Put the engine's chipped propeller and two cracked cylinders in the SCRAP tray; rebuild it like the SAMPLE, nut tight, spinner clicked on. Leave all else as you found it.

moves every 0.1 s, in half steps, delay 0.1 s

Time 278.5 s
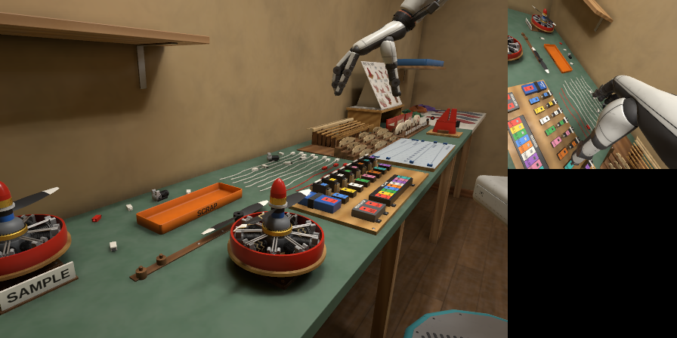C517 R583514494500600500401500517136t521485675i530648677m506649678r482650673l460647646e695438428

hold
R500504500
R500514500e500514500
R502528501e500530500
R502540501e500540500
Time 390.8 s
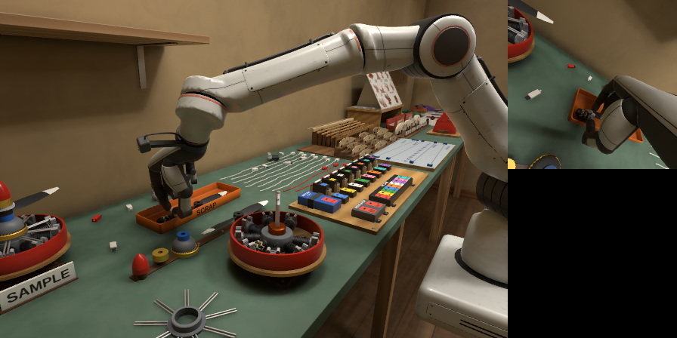C517 R457579417504600503434500575012t524543654i524591657m509562603r486555589l469556579e580491401

R508438495r500500502l500500502
R517424485i500499499r500500502l500500502
R536432466r500501502l500500502
R557452444l501500502
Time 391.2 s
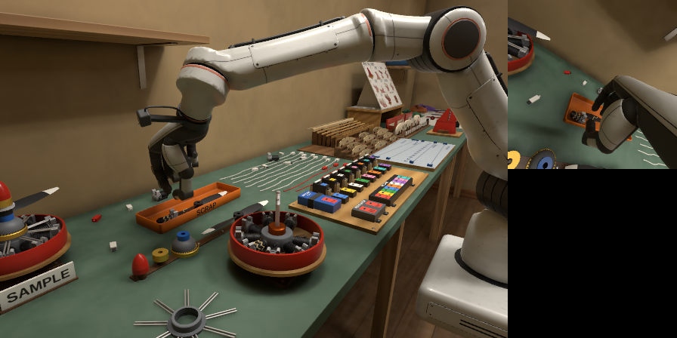C517 R458568415504600503434500575012t524543654i524590657m509562605r486555591l469556581e583488400

R573476430r500501502l501500502
R578490426
R580494423l500499502
R580494423
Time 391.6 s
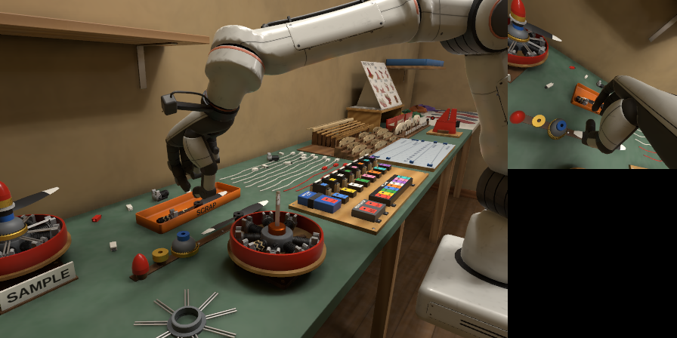C517 R474561399503600504434499575011t524543654i525590656m509562605r486557594l470556584e596481397

R579494425499498497500
R578496426
R578496426
R573496430
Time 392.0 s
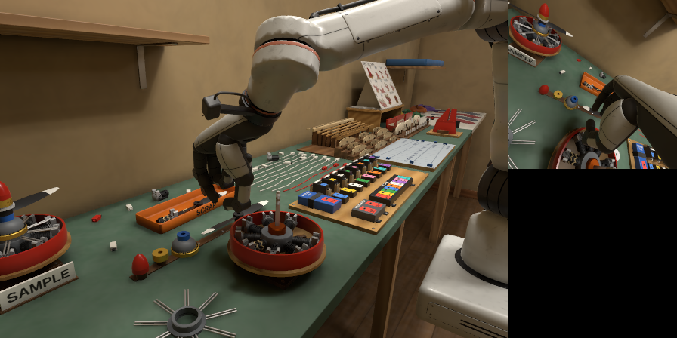C517 R491560383503600504433499574011t524543654i525590656m509562605r486557594l470555585e608475395

R563496438
R548496455
R530498472
R514500490
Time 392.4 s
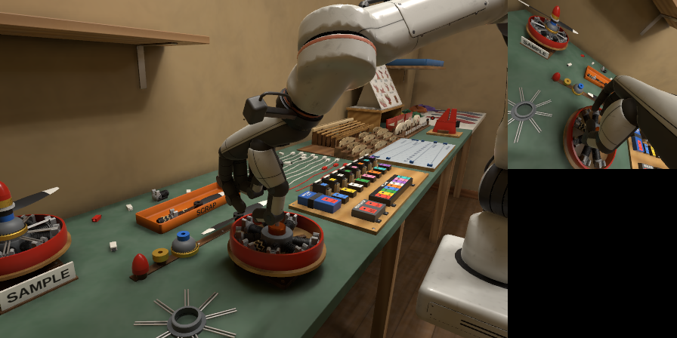C517 R502559372503600504433499574011t524543654i525590656m509562605r486557594l470555585e616473394

hold
hold
hold
hold
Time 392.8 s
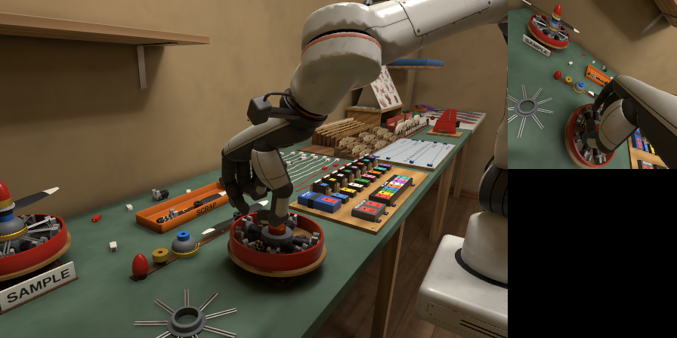C517 R503559370504600503433500574011t524543654i525590656m509562605r486557594l470555585e616473394

hold
R499500502
hold
R502500501
hold
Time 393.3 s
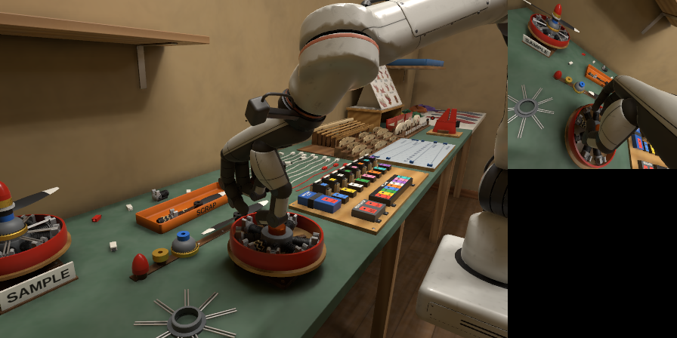C517 R503560370504600503433500574011t524543654i525590656m509562605r486557594l470555585e616473393

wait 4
R496522495
R492542490
R493544493
R498530499
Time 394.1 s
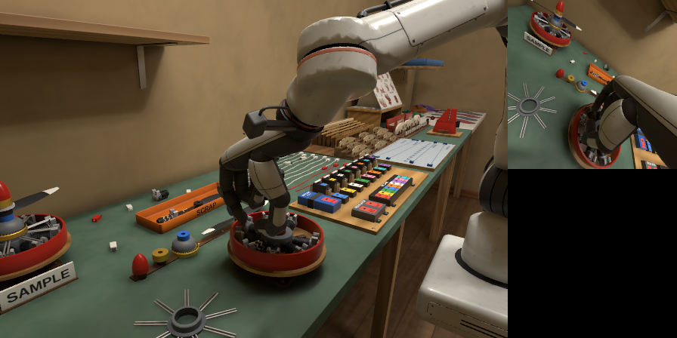C517 R502563369504600503433500574011t524543654i525590656m509562605r486557594l470555585e614474392

R503528502
R503522502
R503512502
Rl500501500
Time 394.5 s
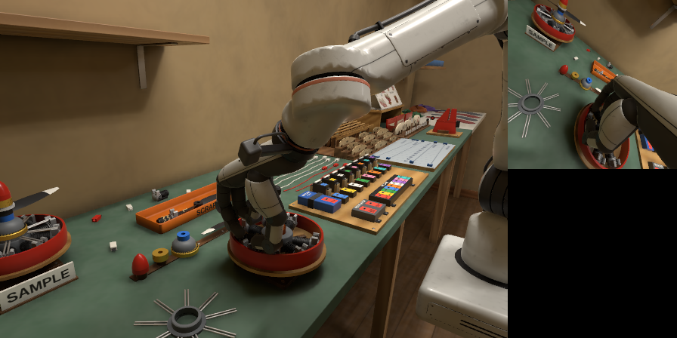C517 R501570369505600504433500574011t524543654i525590656m509562605r486557594l470555585e611475391

hold
hold
Rt500504500i501495500
Rl500499500
Rt500504500i501495500
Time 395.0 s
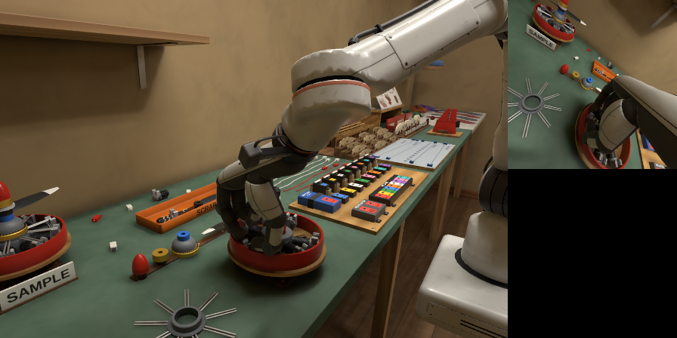C517 R501571369504600504433500574010t524544654i525589656m509562605r486557594l470556585e611475391

Rt500503500i500495500
Rt500498500i500499500
Rt500500499i500498499m500500499r499500499l500500499
Rt500502498i500498498m500500496r499501496l500501497
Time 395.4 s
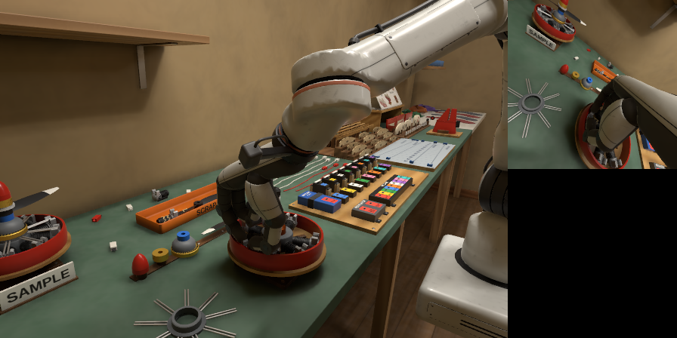C517 R501571369504600504433500574005t524547655i525584657m509562605r486557594l470555585e611475391

Rt500504499i500496499m500500495r500500496l500500496
Rm500500496r500500496l500500496
R506498502m500500496r500501497l500501497
R506496502r500501497
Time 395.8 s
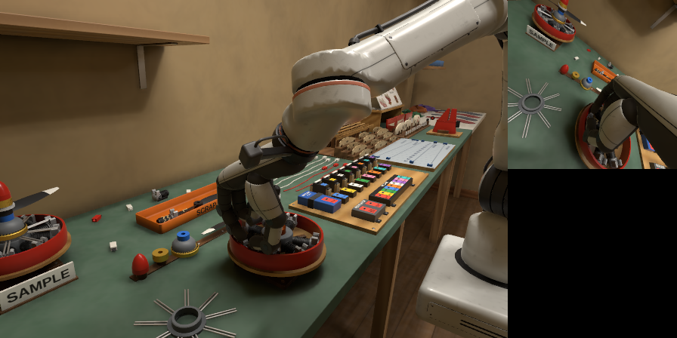C517 R501571369504600503433500574004t524547654i525583656m509562600r486557590l470556581e612475391

R503492502r500502498l500500498
R503482502
R503470502t501505498i501495498m500500498r499501498l500500498
R503460502t501506498m500501497r499501497
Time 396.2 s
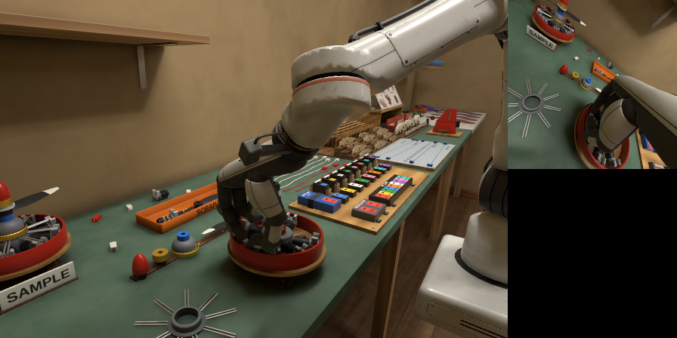C517 R501569369505600503433501574004t524547654i525583657m509562597r486558587l470557578e612475391

R503456502t501507498i501494498m500501497l500501498
R502464501i501494497m500501497r500501497l500501497
Rt501505498i501496498m500501496r500501497
R502496501t501504498m500500498
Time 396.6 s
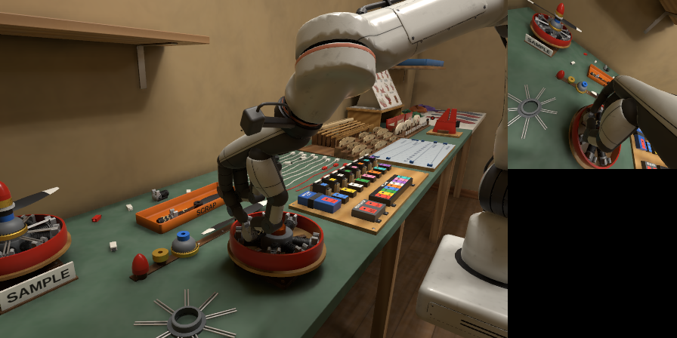C517 R502562369504600503433500574004t524548655i525583657m509563594r486559584l469558576e614474392

hold
R502498501
R500488504m500500501
R496472507
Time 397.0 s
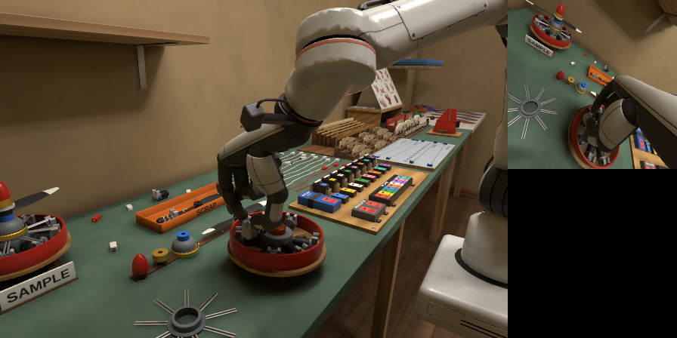C517 R502561369504600503433500574005t525547655i526583657m509563592r486560582l469558574e614474392

R487470520
R474480538
R460498555
R451508566
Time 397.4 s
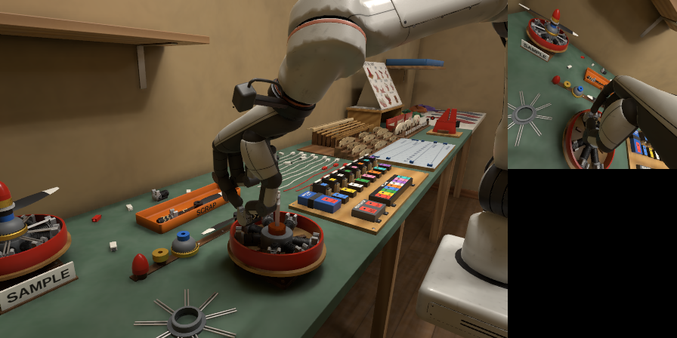C517 R499556373504600503433500574005t525547655i526583657m509563592r486560582l469558574e613474393

R447514575t500505498l501500501
R443514578m500500499l501500500
R441516581t501506497i501495497m500500498r500501499l500501499
R441516581t501507497i501494497r500501498
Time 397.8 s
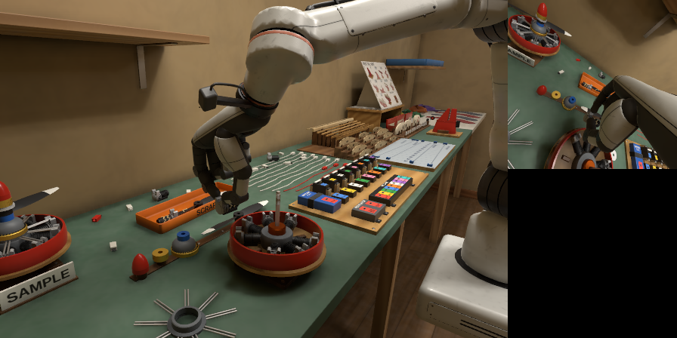C517 R488558386505600503433501574005t524547655i526583657m509563592r486560582l469558574e606476395

R442516584t501508497m500501498l500501499
R441516581t501509496i501493497
R443514578l501500499
R449512572r500501499
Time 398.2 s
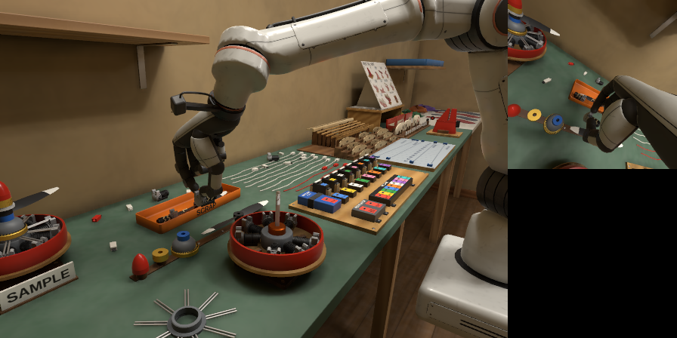C517 R473562406505600503433501574005t524548655i526583657m509564590r486560580l469560573e597480399

R456512562
R463510550
R474508538
R482508529
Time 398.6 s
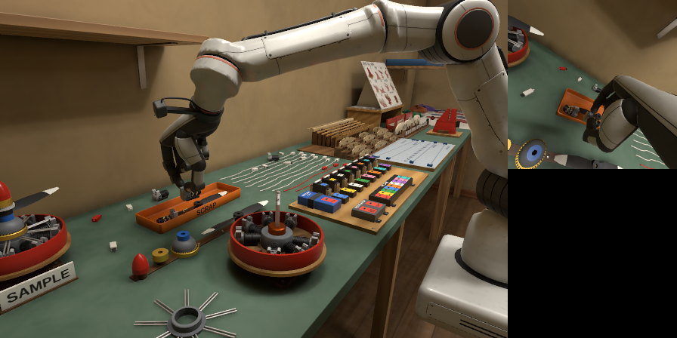C517 R463565419505600503433501574005t524548655i526583657m509564589r486561580l469560572e588485402

R490506515
R497500505t501506497i500495497m500500499
Rt501504498i500497498m500499500
Rm500499502r499500501l501499501
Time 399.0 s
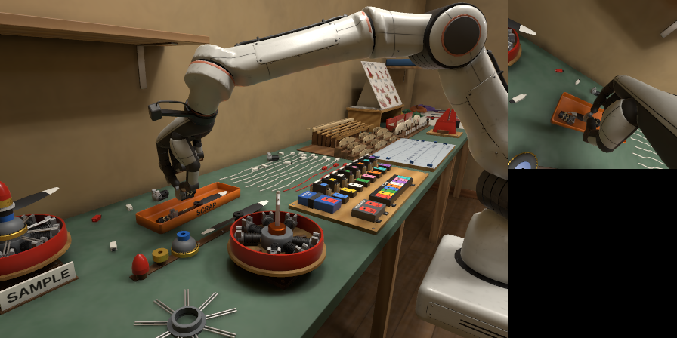C517 R460567423504600503433501574005t524548655i525583657m509564589r486561580l469560572e585487403

Rr499499502l501499502
Rm500500502
hold
hold
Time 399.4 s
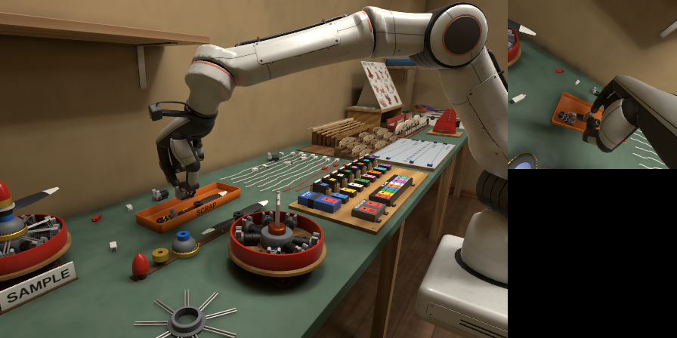C517 R460567423504600503433500574005t525548655i525583657m509563592r485560582l469559574e585487403

R503496499
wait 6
R503522502
R503542502
R504548500i501496499m500500501
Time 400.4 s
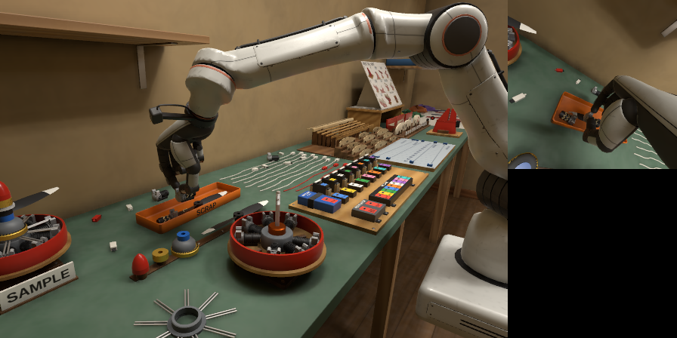C517 R460570423504600503433500574005t525548655i525583657m509563592r485560582l469559574e585487403

R503534499
R503526499
R503522499
R502514501
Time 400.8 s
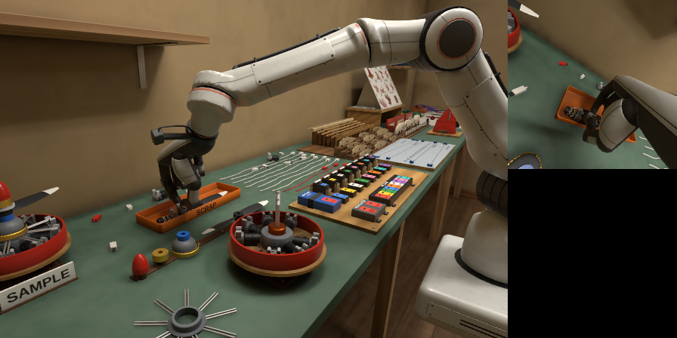C517 R460578423504600503433500574004t525548655i526583657m509563592r485560582l469559574e584488403

hold
hold
Ri500497499
R504500500t500501500i500499500
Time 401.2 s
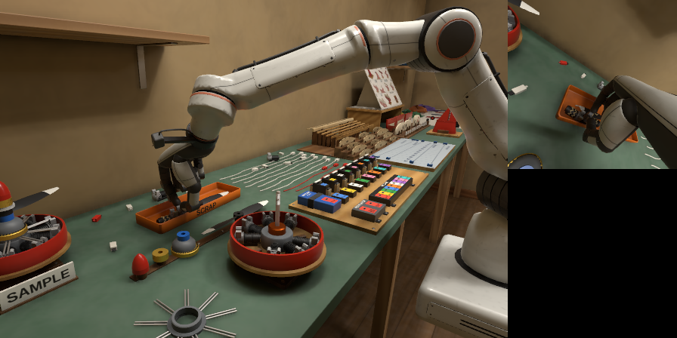C517 R460579423504600503433500574005t524547655i526583657m509563593r485560582l469559574e583488403

Rt500499500i500501500
Rt500498500
Rt500498500i500503500
Rt500497500i500503500
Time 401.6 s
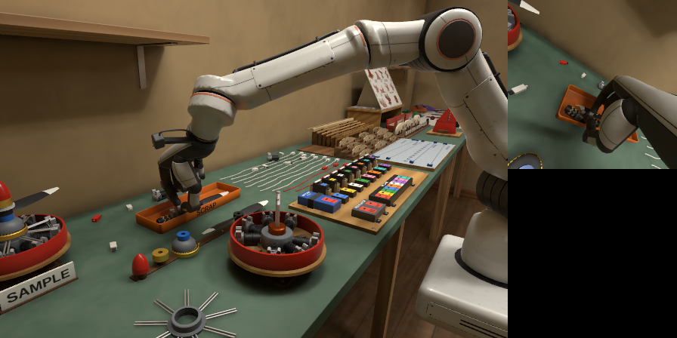C517 R460579423504600503433500574006t524546655i526584657m509563593r485560582l469559574e583488403

Rt500495500i499507500m500500502r500499502l500499502
Rt500497500m500499507r500500504l500500504
Rm500499508r500500505l500500505
Rm499499508r500500505l500500504
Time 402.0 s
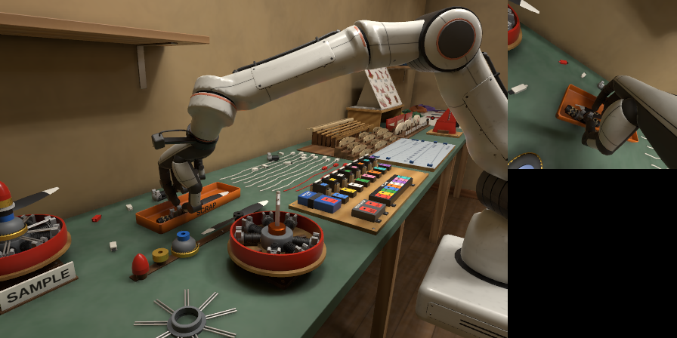C517 R460579423504600503433500574014t524542655i525591657m509562598r485560585l469558577e583488403

R502494501m499500505
R502476501r500500503l500500502
R502456501m500500502r500500503l501500502
R495438508500498500500
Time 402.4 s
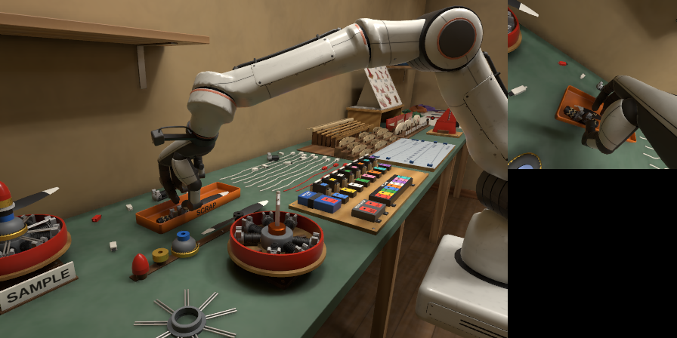C517 R460578423504600503433500574014t524542655i525592657m508562604r485559589l468558581e584488403

R487436520500496500500r500499502l501499501
R471456545500490500500m500500501l500499501
R455484566500484500500r500499501
R447508575498482499500r500499501l501499501
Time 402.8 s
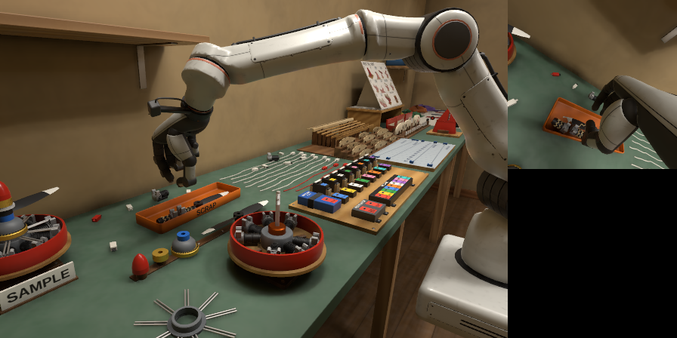C517 R457566428504600504430500572014t524542655i525592657m509562605r486559592l469557583e583488405

R446518577499482502500r500499501
R447522575501484503500r500499501l501499501
R451520569501484503500
R462516556501486503500
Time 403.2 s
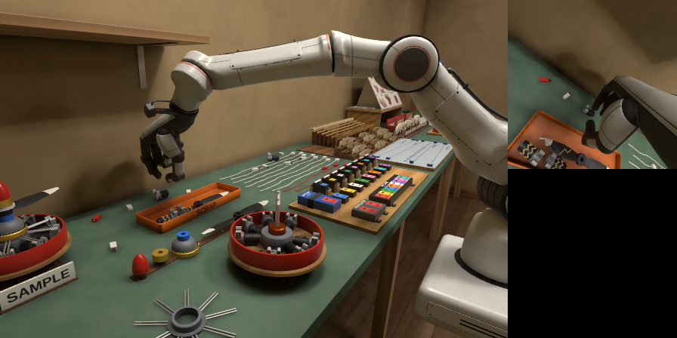C517 R445569444505600504422501562013t524542655i525592657m509561605r486557593l470556584e573498413

R473512542500492504500
R487504520500496504500
hold
hold
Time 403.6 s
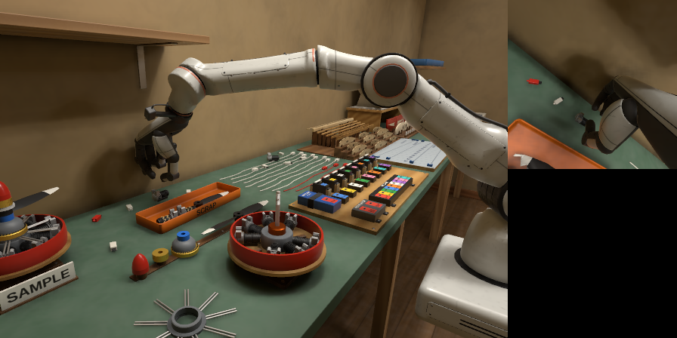C517 R438572453504600504417501556013t524542655i525592657m509561605r486557594l470556584e568505418

hold
R502498501
hold
hold
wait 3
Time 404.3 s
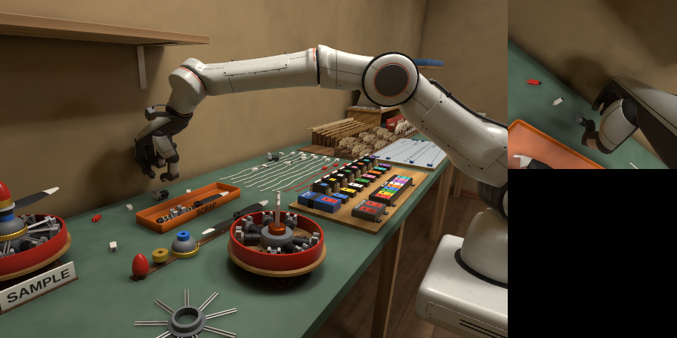C517 R438572453503600504417500556013t524542655i525592657m509561605r486557594l470556584e568505418

hold
R496516491500502500500
R493534486
R494538487
R499528497
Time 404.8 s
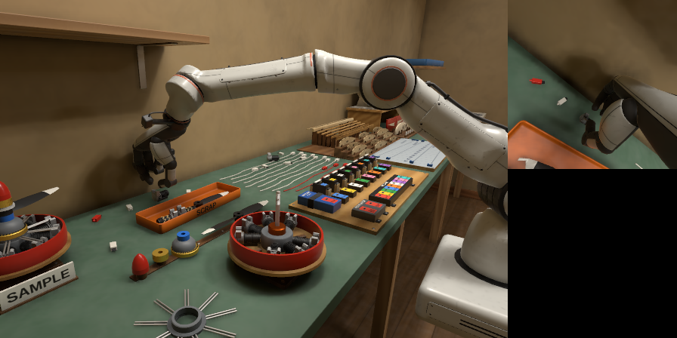C517 R437575451503600504418500557013t524542655i525592657m509561605r486557594l470556584e567506417

R503522499
R503520502
R503512499
hold
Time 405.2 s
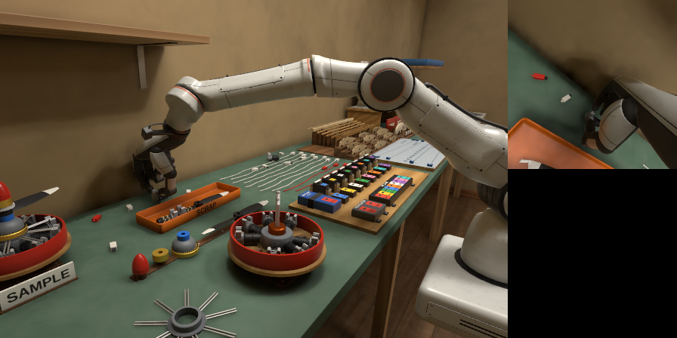C517 R436582451503600504418500557013t524542655i525592657m509561605r486557594l470556584e566507417

R503496499
hold
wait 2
Rt500505500i500494500
Rt500510500
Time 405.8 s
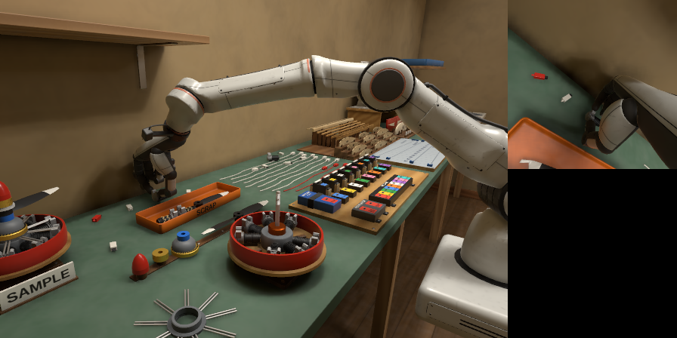C517 R437582451503600504418500557013t524542655i525592657m509561605r486557594l470556584e566507417

Rt500504500i500494500
Rt500496500i500497499
Rt501498499i501496498m500500499r500500499
Rt501503498i501495497m500500496r500500496l501501497
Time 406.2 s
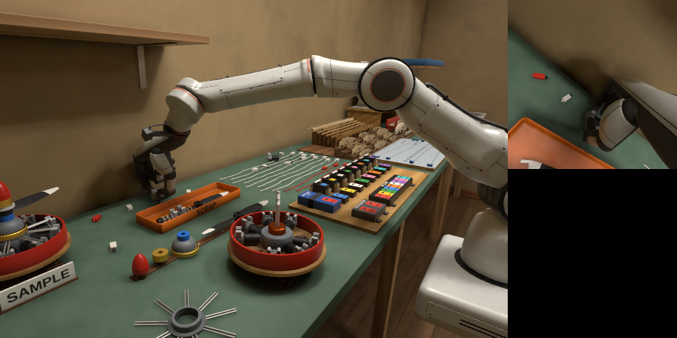C517 R436582451503600504418500557007t524546655i525587657m509561605r486557594l470556584e566507417

Rt501508497i502492497m500500495l501501496
Ri501493497m500500495r500500496
Rm500500495r500500496l501501497
R502496501i501493497m500500496r500501496l501501497
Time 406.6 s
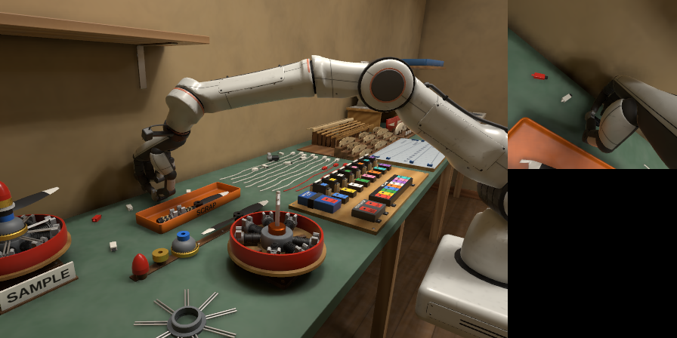C517 R437582451503600504418500557005t525547654i526584656m509561600r486557589l470556580e566507417

R502492501t500507498m500500496r500501496l500501497
R502488501m500500496r500501496l500501497
R503482499m500500496r500501496l500501497
R503478499m500501496r500501496l500501497
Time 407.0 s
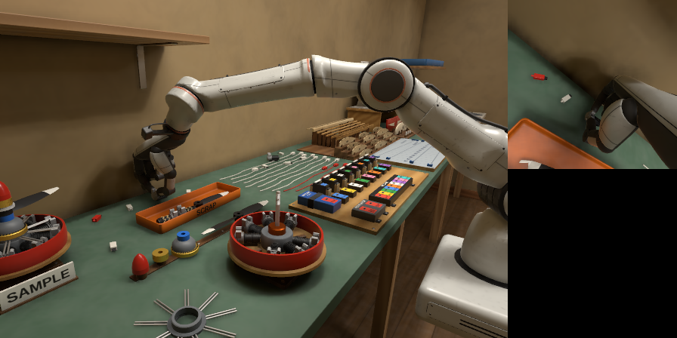C517 R436581451503600504418500557005t524547654i526584656m509562594r486558585l470558576e566507417

R503472499
R502470501m500502498r499502498l500501498
R502474501
hold
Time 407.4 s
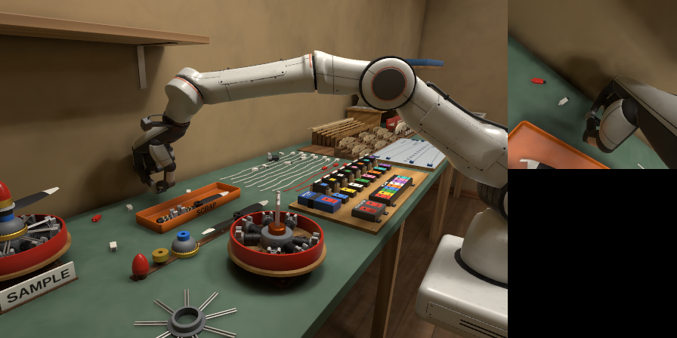C517 R436576451503600504418500557006t524547654i526584656m509563590r486559581l469559573e567507417

hold
hold
R517476492500490500500
R532460480500478500500
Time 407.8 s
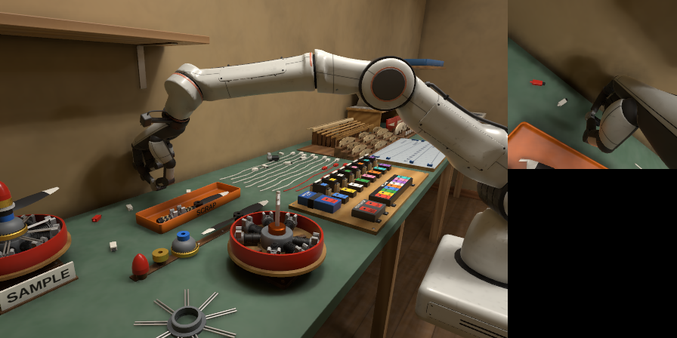C517 R436575451503600504418500557006t524547654i526584656m509564589r485560580l469560572e567507417

R542460472500470500500
R547480468500466500500
R549488467499464502500
R550486466497462501500
